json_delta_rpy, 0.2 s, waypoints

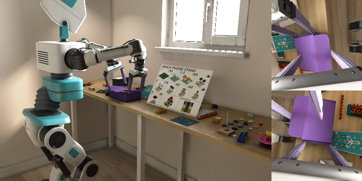R 536 -103 81, 0 25 -97, 100 1 0, 99. L 464 9 109, 29 1 -96, -96 -1 -29, 128. Base. Camera -599 -1511 480, 62 76 -21, 78 -63 1

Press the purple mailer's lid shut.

{"right": {"position": {"x": -0.3, "y": -1.6, "z": -5.9}, "rotation": {"roll": -0.5, "pitch": 0.2, "yaw": 0.1}}, "left": {"position": {"x": 4.1, "y": -15.1, "z": 16.3}, "rotation": {"roll": -0.3, "pitch": 16.4, "yaw": -0.1}}}
